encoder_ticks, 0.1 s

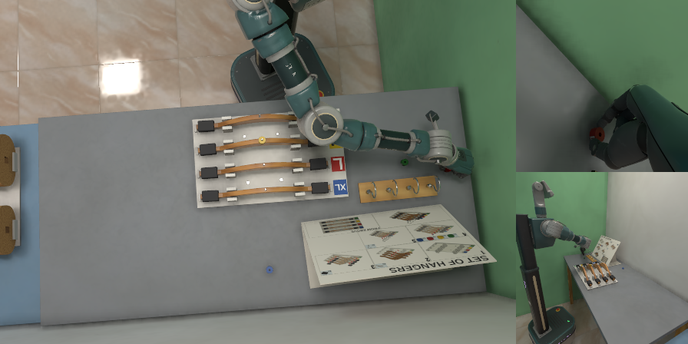R joints 64 -3 -86 54 57 -40 -10, 614 214 797, 23 -10 -97, 37 93 0, 6, tips 15 33 124, 15 64 125, 7 44 66, -10 42 59, -21 40 53. Torso joints 709. Base. Camera 540 -372 2119, -12 5 -99, 44 90 -1
2774,2015,1064,2668,2693,1590,1938,6,15,33,124,15,64,125,7,44,66,-10,42,59,-21,40,53,709,0,0,2048

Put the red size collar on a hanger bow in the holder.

2794,2047,1060,2727,2704,1569,1950,0,16,37,123,16,60,124,7,44,66,-10,42,59,-21,40,53,710,0,0,2048
